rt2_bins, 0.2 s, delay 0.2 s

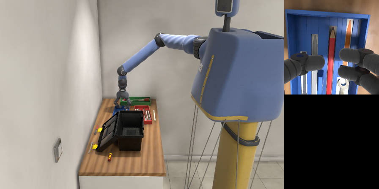R 581 -756 53, 1 -6 -100, -99 16 -2, 20, tips 0 -22 159, 15 20 160, -15 21 160. Base. Camera 718 1294 1061, -14 -91 -39, -99 15 1

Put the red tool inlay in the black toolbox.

0 128 132 153 118 130 128 188 128 128 128 128 128 128 128 128 128 128 128 128
